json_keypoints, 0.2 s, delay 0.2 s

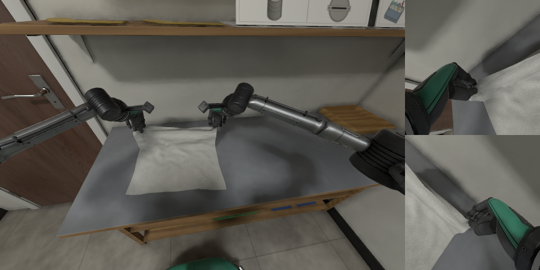R 586 -140 918, 6 1 -100, 99 15 6, 0, tips 17 49 120, 29 54 125, 4 53 124, -13 49 121, -27 51 109. L 606 163 918, 9 0 -100, -99 7 -9, 0, tips 14 -40 124, 21 -53 126, 3 -50 126, -13 -47 122, -28 -49 109. Base. Head -9 34. Camera 151 -13 1281, 72 -12 -68, -15 -99 2
{"right": {"points": [578.3, -141.8, 1038.1, 575.7, -141.8, 917.7, 595.5, -138.8, 918.9], "thumb": [16.9, 49.0, 120.4], "index": [28.5, 54.1, 125.0], "middle": [4.2, 53.2, 124.3], "ring": [-12.8, 48.7, 121.4], "little": [-27.2, 51.0, 108.8]}, "left": {"points": [595.3, 162.3, 1037.3, 596.4, 163.2, 916.9, 616.3, 161.8, 918.7], "thumb": [13.9, -40.5, 124.4], "index": [21.3, -52.5, 126.3], "middle": [3.5, -50.5, 125.5], "ring": [-12.7, -47.3, 121.6], "little": [-28.0, -49.2, 109.0]}, "base": [0.0, 0.0, 0.000], "head": [-0.151, 0.600]}

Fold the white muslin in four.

{"right": {"points": [520.3, -137.5, 1045.7, 521.9, -137.2, 925.3, 541.6, -134.4, 927.2], "thumb": [19.2, 71.2, 107.1], "index": [19.3, 37.8, 116.9], "middle": [4.4, 45.6, 120.7], "little": [-27.1, 51.0, 108.8]}, "left": {"points": [538.3, 168.3, 1043.5, 543.8, 168.3, 923.2, 563.6, 166.4, 925.8], "thumb": [19.9, -76.8, 104.0], "index": [18.9, -29.6, 114.9], "middle": [4.9, -40.7, 120.4], "ring": [-12.7, -48.0, 121.6], "little": [-27.9, -49.7, 109.0]}, "base": [0.1, 0.0, 0.000], "head": [-0.154, 0.600]}
